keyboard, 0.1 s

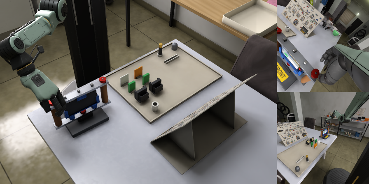R -321 821 728, 0 100 0, 77 0 -64, 45, tips 13 26 148, 31 91 150, 8 90 150, -13 48 80. Base. Camera 1778, 0 71 70, 100 -1 0

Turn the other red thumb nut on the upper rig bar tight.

> d2 w6 z10 thumb 2 -2 0
